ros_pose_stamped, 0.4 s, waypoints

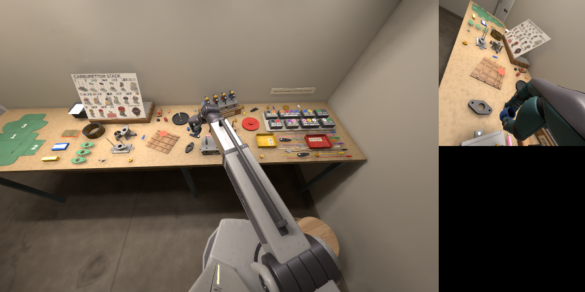R 518 525 1014, -1 1 -100, 31 95 0, 16, tips 15 30 122, 23 61 123, 6 62 123, -8 29 64, -17 31 56. Base. Camera 21 197 1678, 54 19 -82, 34 -94 0
pose: {position: {x: 0.5176, y: 0.5248, z: 1.0136}, orientation: {x: -0.156, y: -0.988, z: -0.003, w: 0.007}}
gripper: {position: 0.0157}
thumb: {thumb_x: 0.0147, thumb_y: 0.0304, thumb_z: 0.1220}
index: {index_x: 0.0233, index_y: 0.0607, index_z: 0.1225}
middle: {middle_x: 0.0064, middle_y: 0.0615, middle_z: 0.1225}
ring: {ring_x: -0.0081, ring_y: 0.0290, ring_z: 0.0639}
little: {little_x: -0.0171, little_y: 0.0311, little_z: 0.0564}
base: {forward: 0.0000, left: 0.0000, turn_left: 0.000}

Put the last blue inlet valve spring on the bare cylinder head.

pose: {position: {x: 0.5524, y: 0.4785, z: 0.9834}, orientation: {x: -0.156, y: -0.988, z: 0.000, w: 0.006}}
gripper: {position: 0.0009}
thumb: {thumb_x: 0.0163, thumb_y: 0.0489, thumb_z: 0.1158}
index: {index_x: 0.0218, index_y: 0.0524, index_z: 0.1206}
middle: {middle_x: 0.0060, middle_y: 0.0527, middle_z: 0.1187}
ring: {ring_x: -0.0086, ring_y: 0.0294, ring_z: 0.0622}
little: {little_x: -0.0162, little_y: 0.0310, little_z: 0.0578}
